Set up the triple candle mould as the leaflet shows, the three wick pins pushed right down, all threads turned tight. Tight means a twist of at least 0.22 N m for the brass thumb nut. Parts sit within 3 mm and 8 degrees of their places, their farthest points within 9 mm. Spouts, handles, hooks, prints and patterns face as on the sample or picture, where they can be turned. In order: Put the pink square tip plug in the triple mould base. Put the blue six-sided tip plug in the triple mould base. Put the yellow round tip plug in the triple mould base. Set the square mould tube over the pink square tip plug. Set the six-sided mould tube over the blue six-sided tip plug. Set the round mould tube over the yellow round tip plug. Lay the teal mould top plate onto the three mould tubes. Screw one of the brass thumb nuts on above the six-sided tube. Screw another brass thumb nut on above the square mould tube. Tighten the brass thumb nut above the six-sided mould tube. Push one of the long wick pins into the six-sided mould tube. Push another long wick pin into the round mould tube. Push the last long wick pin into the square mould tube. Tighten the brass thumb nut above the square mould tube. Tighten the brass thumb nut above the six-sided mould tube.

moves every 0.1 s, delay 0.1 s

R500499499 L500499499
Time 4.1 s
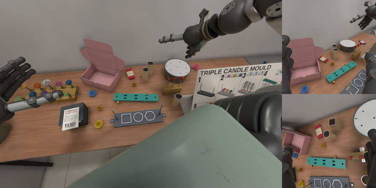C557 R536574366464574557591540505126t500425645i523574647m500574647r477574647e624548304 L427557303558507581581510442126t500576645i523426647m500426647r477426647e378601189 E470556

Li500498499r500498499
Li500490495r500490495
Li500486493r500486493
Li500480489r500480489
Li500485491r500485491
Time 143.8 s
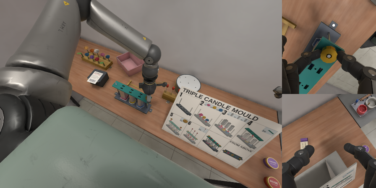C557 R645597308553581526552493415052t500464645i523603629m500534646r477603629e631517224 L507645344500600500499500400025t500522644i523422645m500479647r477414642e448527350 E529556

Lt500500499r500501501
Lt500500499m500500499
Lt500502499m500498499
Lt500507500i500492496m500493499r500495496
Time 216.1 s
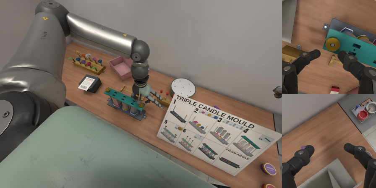C557 R645597308552581526552493415052t500464645i523603629m500534646r477603629e631516224 L499638334506600494402507518030t500525645i523397629m500477646r477398629e426540350 E529556

L508499507494485494500
L508499508494484494500
L508499509494484494500
L509499508493484493500
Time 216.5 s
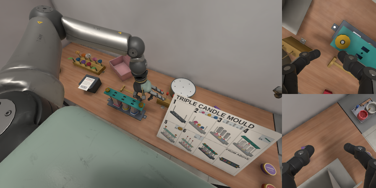C557 R645597308552581526552493415052t500464645i523603629m500534646r477603629e631516224 L503638337516598488401516494030t500525645i523397629m500477646r477398629e420543348 E529556

L508499508493484493500
L508499508493484494500e490505497
L508499508494484494500e491503497
L508499507494484494500
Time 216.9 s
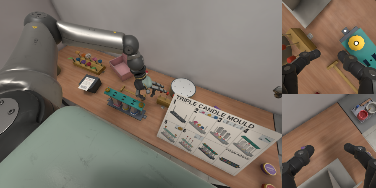C557 R645597308553581526552493415052t500464645i523603629m500534646r477603629e631516224 L507638341529594483408522468030t500525645i523397629m500477646r477398629e415546347 E529556

L508499507493484494500
L508499507493484493500
L508499507494484493500
L508499508494484494500
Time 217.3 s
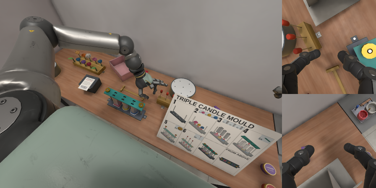C557 R645597308552581526552493415052t500464645i523603629m500534646r477603629e631516224 L511637344542589482421526445030t500525645i523397629m500477646r477398629e410549344 E529556

L508500507494484494500
L509499507494484494500
L509499507493484494500
L509499507493484493500
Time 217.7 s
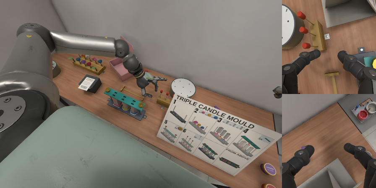C557 R645597308552581526552493415052t500464645i523603629m500534646r477603629e631516224 L516637348553584485439526425030t500525645i523397629m500477646r477398629e407553343 E529556

L509499507494484493500
L508500506494484494500
L508500506494484494500
L508499507494484494500
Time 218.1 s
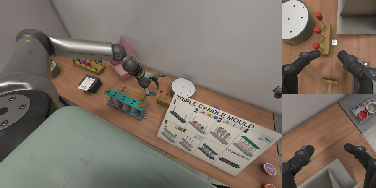C557 R645597308553581526552493415052t500464645i523603629m500534646r477603629e631516224 L520637351563577491461522410030t500525645i523397629m500477646r477398629e404557341 E529556

L509499507494484494500e497505498
L509499507493484493500e499504499
L509499506494485494500e500507499
L508499505495486494500e501507499
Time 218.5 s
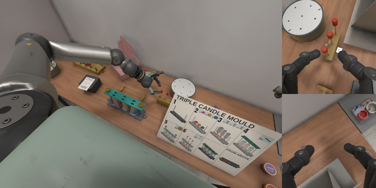C557 R645596308552581526552493415052t500464645i523603629m500534646r477603629e631516224 L524637355571570500486515402030t500525645i523397629m500477646r477398629e403559340 E529556

L507499504495488495500e501507499
L505500504496489496500
L505500503496490496500
L505499503497492497500
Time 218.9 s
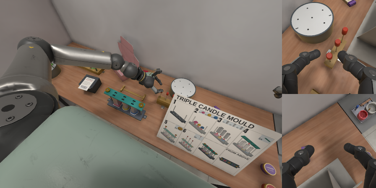C557 R645597308553581526552493415052t500464645i523603629m500534646r477603629e631516224 L527637357575566508504508400030t500525645i523397629m500477646r477398629e403562339 E529556

L503499502498495498500
hold
hold
hold
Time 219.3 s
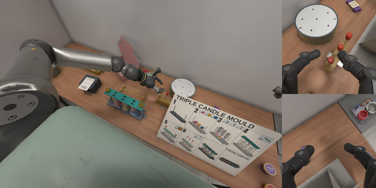C557 R645597308552581526552493415052t500464645i523603629m500534646r477603629e631516224 L529637358576564511511505401030t500525645i523397629m500477646r477398629e403562339 E529556

L500505497501500500500
L501512496
L500517496
L500517498
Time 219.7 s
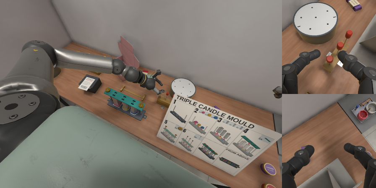C557 R645597308552581526552493415052t500464645i523603629m500534646r477603629e631516224 L529641357576564512511505401030t500525645i523397629m500477646r477398629e404565339 E529556

L500516498
L500513499
L499507499
hold
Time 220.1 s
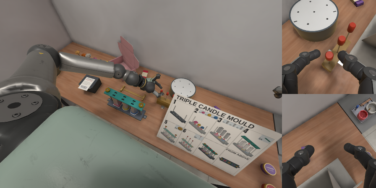C557 R645597308552581526552493415052t500464645i523603629m500534646r477603629e631516224 L529647357576564512511505401030t500525645i523397629m500477646r477398629e405568339 E529556

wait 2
Lt500497499m500501500
Lt500494499m500504500
Lt500494500
Lm500504500
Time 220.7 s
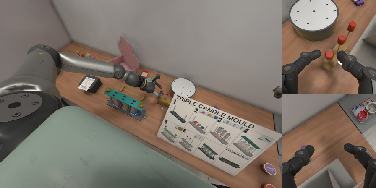C557 R645597308553581526552493415052t500464645i523603629m500534646r477603629e631516224 L529647357576564512511505401023t500521645i523397629m500480646r477398629e405568339 E529556

Lt500496500m500504500
Lt500495500m500504500
Lt500495500m500504500
Lt500495500m500504500
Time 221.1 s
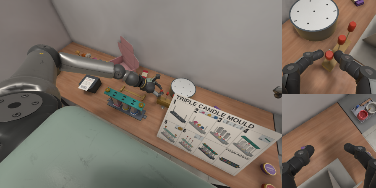C557 R645597308553581526552493415052t500464645i523603629m500534646r477603629e631516224 L529647357576564512511505401014t500516645i523397629m500484646r477398629e405568339 E529556

Lt500495500m500505500
Lt500498499i500500501m500504499
Lt500494497i500503503m500511495r500504503
Lt500489495i500506505m500518492r500506505
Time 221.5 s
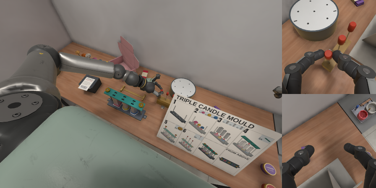C557 R645597308553581526552493415052t500464645i523603629m500534646r477603629e631516224 L529647357576564512511505401011t500515645i523398629m500485647r477398630e405568339 E529556

Lt500488494i500506505m500518491r500506505
Lt500487495i500506505m500518492r500506505
Li500506505r500506505
Lt500488495i500507505r500507505
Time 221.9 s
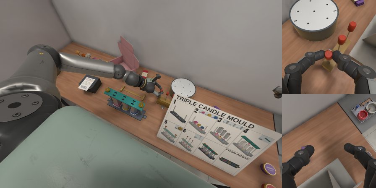C557 R645597308553581526552493415052t500464645i523603629m500534646r477603629e631516224 L529647357576564512511505401009t500514644i523405635m500486646r477405636e405568339 E529556

Li500507505r500507504
L500498499i500507504r500507504
L500489499i500507504r500507504
L500477499r500507504
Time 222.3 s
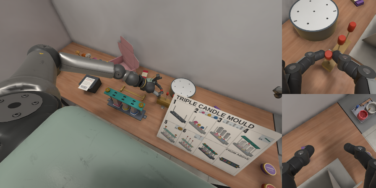C557 R645597308553581526552493415052t500464645i523603629m500534646r477603629e631516224 L529646357576564512511505401009t500514645i523413641m500486646r477414641e405567339 E529556

L499463499i500506503r500507504e495481502
L499453498
L497446497500501500500i500505502
L492446495500502500500
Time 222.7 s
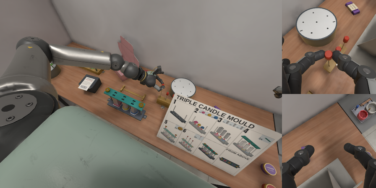C557 R645596308552581526552493415052t500464645i523603629m500534646r477603629e631516224 L529627357576564512511506401009t500514645i523419644m500486646r477420645e401558338 E529556

L480453490500504500500i500503501r500501500
L467464485500505500500
L456479481500507500500
L450491478500508500500
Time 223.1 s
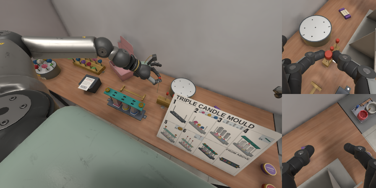C557 R645597308552581526552493415052t500464645i523603629m500534646r477603629e631516224 L516611351576564507504506400009t500514645i523422645m500486646r477422645e387551329 E529556

L449497477500509500500
L449499477500509500500
L451500478499508500500
L455500480499507500500
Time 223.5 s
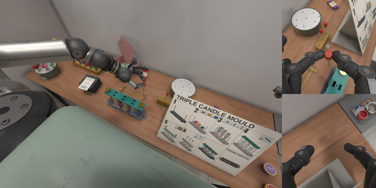C557 R645596309553581526552493415052t500464645i523603629m500534646r477603629e631516225 L494611342577564497492506401009t500514645i523422645m500486646r477421645e372547310 E529556

L465500484500506500500
L476500489500505500500e491500480
L488500494e496502491
hold
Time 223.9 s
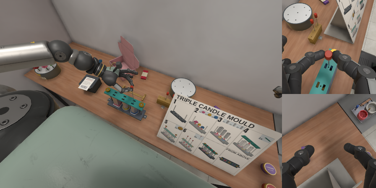C557 R645596309553581526552493415052t500464645i523603629m500534646r477603629e631516225 L483610338577564492485506401009t500514645i523422645m500486646r477421645e367545300 E529556

L500500499
L500500499
hold
L501503499
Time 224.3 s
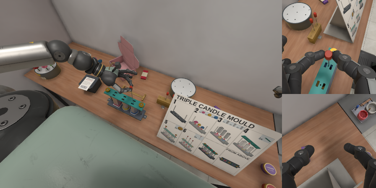C557 R645596309553581526552493415052t500464645i523603629m500534646r477603629e631516225 L483611337576564492485506401009t500514645i523422645m500486646r477421645e367545299 E529556

L502506500
hold
L500501500
hold
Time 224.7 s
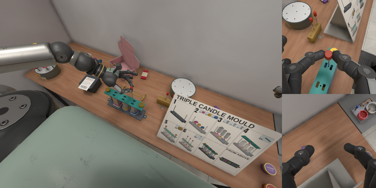C557 R645596309553581526552493415052t500464645i523603629m500534646r477603629e631516225 L484613338576564492485505401009t500514645i523422645m500486646r477421645e367545301 E529556

hold
hold
hold
hold
L501499499
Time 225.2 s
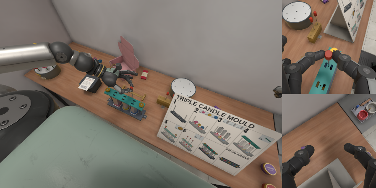C557 R645596309553581526552493415052t500464645i523603629m500534646r477603629e631516225 L484613338576564492485506401009t500514645i523422645m500486646r477421645e367545301 E529556

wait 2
L500499499
hold
L500501499
L499504499
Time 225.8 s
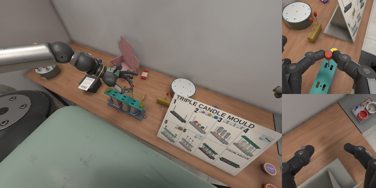C557 R645596309553581526552493415052t500464645i523603629m500534646r477603629e631516225 L484613338576564492485506401009t500514645i523422645m500486646r477421645e367545301 E529556

L499506500
L499507499
L500505499
hold
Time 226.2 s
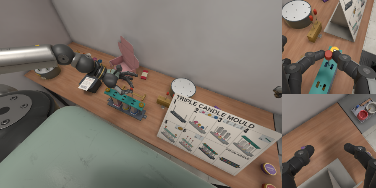C557 R645596309553581526552493415052t500464645i523603629m500534646r477603629e631516225 L484616338576564492485506401009t500514645i523422645m500486646r477421645e368545302 E529556

hold
hold
L500506498t500480491i500498499m500529485r500498499
L500514498t500471483m500541472
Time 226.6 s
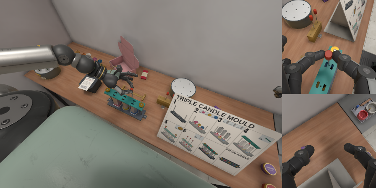C557 R645596309553581526552493415052t500464645i523603629m500534646r477603629e631516225 L484617338576564492485506401009t500513644i523422645m500486646r477421645e368545302 E529556

L500522499i500499500m500542471r500499500
L500525500r500501500
L500527499t500472483i500501501r500502501
L500527498
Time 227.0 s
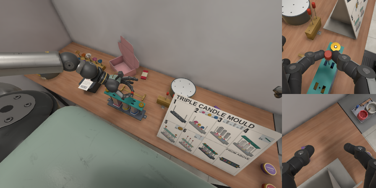C557 R645596309553581526552493415052t500464645i523603629m500534646r477603629e631516225 L484628338576564492485505401008t500512644i523421645m500486646r477421645e370547306 E529556

L500522498
L499516499
L499508499
hold
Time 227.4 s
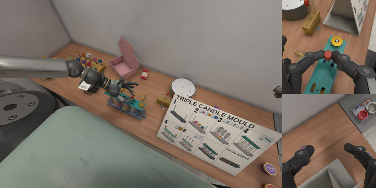C557 R645596309553581526552493415052t500464645i523603629m500534646r477603629e631516225 L484635338576564492485505401008t500512644i523421645m500486646r477422645e372549309 E529556

hold
hold
L501506498
L501514497
L501518498
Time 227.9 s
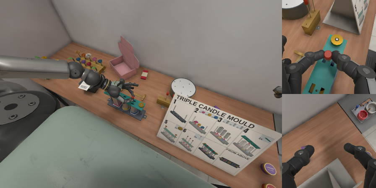C557 R645596309553581526552493415052t500464645i523603629m500534646r477603629e631516225 L484638337576564492485505401008t500512644i523421645m500486646r477422645e372549311 E529556

L500518499
L500515499
L500512498501500501500
L500509499
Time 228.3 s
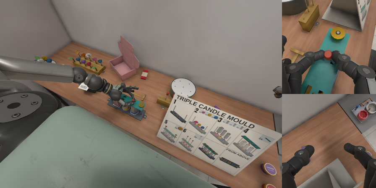C557 R645596309553581526552493415052t500464645i523603629m500534646r477603629e631516225 L484644337577564492485506401008t500512644i523421645m500486646r477422645e374551313 E529556

L499510499
L499509499
hold
hold
L499503500
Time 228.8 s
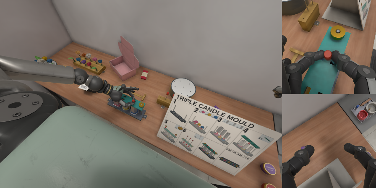C557 R645597309553581526552493415052t500464645i523603629m500534646r477603629e631516225 L485646337577564492485507401008t500512643i523421645m500486646r477422645e375552315 E529556

L499500500
hold
hold
L499500499
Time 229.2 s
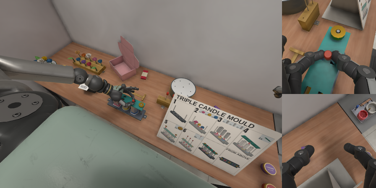C557 R645596309553581526552493415052t500464645i523603629m500534646r477603629e631516225 L484645337576564492485506401008t500512644i523421645m500486646r477422645e375552314 E529556

hold
Lt500478488i500501500m500534480
Lt500492497i500501500m500513495
Lt500501500i500499500m500500501
Li500499500m500499500
hold
Lt500500499m500500499
Lt500502499m500498499
Lt500508500i500492496m500494500r500492496
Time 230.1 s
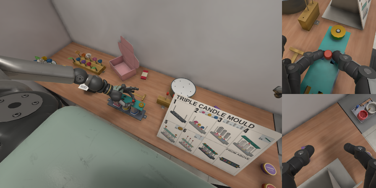C557 R645596309553581526552493415052t500464645i523603629m500534646r477603629e631516225 L484646337576565492485506401013t500514644i523421645m500484646r477422645e375552314 E529556

Lt500511500i500486492m500492500r500486492
Lt500509501i500486492m500495501r500486492
Lt500505501i500488492r500487491
Li500491493r500488491
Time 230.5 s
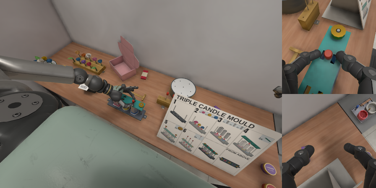C557 R645596309553581526552493415052t500464645i523603629m500534646r477603629e631516225 L484646337576565492485506401029t500523644i523408638m500477646r477409638e375552314 E529556

L500498499i500492493r500491493
L500489499i500493494r500494495
L500480499i500493494
L500476499i500496496
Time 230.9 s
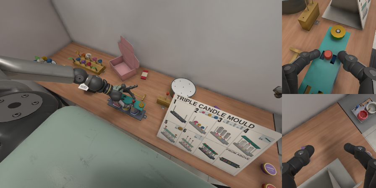C557 R645596309553581526552493415052t500464645i523603629m500534646r477603629e631516224 L484643337576565492485506401030t500525645i523401632m500477647r477399630e373550312 E529556

L500478498i500498498r500499499
L500486499
hold
hold
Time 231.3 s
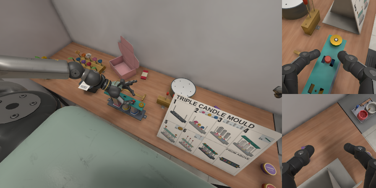C557 R645596309553581526552493415052t500464645i523603629m500534646r477603629e631516225 L484636337576565492485506401030t500525645i523398630m500477647r477398629e372549310 E529556

hold
L510500502500498499500
L522500505500497500500
L536500509500496500500
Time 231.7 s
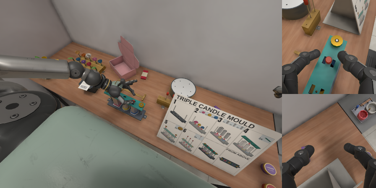C557 R645596309553581526552493415052t500464645i523603629m500534646r477603629e631516225 L487636338576564493487506401030t500525645i523398629m500477647r477398629e374550313 E529556

L545499513500494500500
L551500514500493500500e533513538
L553500515500493500500
L553499515500492500500
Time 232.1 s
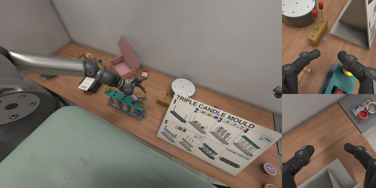C557 R645597309553581526552493415052t500464645i523603629m500534646r477603629e631516225 L507636344577564500495505400030t500525645i523398629m500477647r477398629e387556328 E529556

L553500514500492500500
L551499514501493500500
L547499513501493500500e543510525
L537499510500494500500e536506519
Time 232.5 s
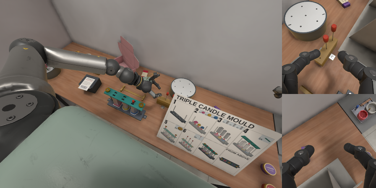C557 R645597308553581526552493415052t500464645i523603629m500534646r477603629e631516224 L529637351576565508506505400030t500525645i523398629m500477647r477398629e405562340 E529556

L524499507500496500500
L512499503
hold
hold
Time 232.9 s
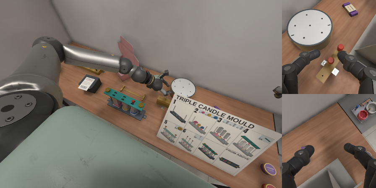C557 R645597308552581526552493415052t500464645i523603629m500534646r477603629e630516224 L538637353575565511510505401030t500525645i523398629m500477647r477398629e411563343 E529556

hold
hold
hold
hold
L499500500
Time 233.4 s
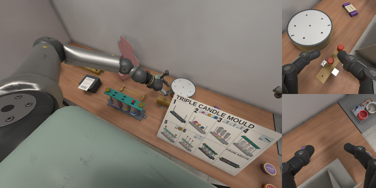C557 R645597308552581526552493415052t500464645i523603629m500534646r477603629e631516224 L538637353575565511510505401030t500525645i523398629m500477647r477398629e411563343 E529556

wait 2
L499499499
hold
L499503498
L499509496
L499514496
